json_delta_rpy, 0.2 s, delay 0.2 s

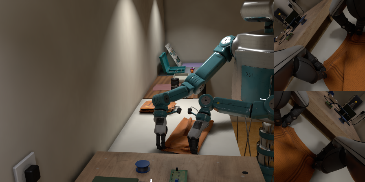R 641 -106 18, 1 0 -100, 71 71 0, 0, tips 16 38 125, 21 49 125, 4 47 125. L 554 15 18, 0 0 -100, -91 -42 0, 0, tips 15 -37 125, 21 -50 126, 4 -50 126. Base. Camera 1317 905 609, -47 -85 -25, -86 50 -7

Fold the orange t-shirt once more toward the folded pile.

{"right": {"position": {"x": 1.1, "y": 0.7, "z": 6.2}, "rotation": {"roll": 0.5, "pitch": -0.5, "yaw": 0.1}}, "left": {"position": {"x": 1.1, "y": 0.2, "z": 7.2}, "rotation": {"roll": 0.3, "pitch": -0.5, "yaw": 0.0}}}
